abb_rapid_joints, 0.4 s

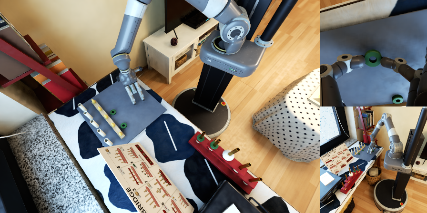R joints 63 51 18 101 -37 38 -100, 421 -415 39, 0 0 -100, 47 89 -1, 29, tips 0 -29 158, 30 111 168, 0 24 160, -30 111 168. Torso joints 787. Base. Camera 792 99 831, -39 -30 -87, -55 83 -4
MoveAbsJ [62.8,50.7,17.9,101.0,-36.6,37.6,-100.0], vmax, fine, tool0;
g_MoveTo 28.8;
Set_thumb [0.0,-28.5,158.2];
Set_index [30.3,111.2,167.9];
Set_middle [0.0,23.5,159.9];
Set_ring [-30.3,111.2,167.6];
Set_torso [786.7];
Set_base [0.0,0.0,0.0];

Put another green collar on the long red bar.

MoveAbsJ [60.0,38.7,22.7,112.6,-36.5,39.0,-101.4], vmax, fine, tool0;
g_MoveTo 14.2;
Set_thumb [0.0,-25.0,156.5];
Set_index [30.3,103.7,172.7];
Set_middle [0.0,17.6,157.4];
Set_ring [-30.3,100.3,174.1];
Set_base [0.1,0.0,0.0];
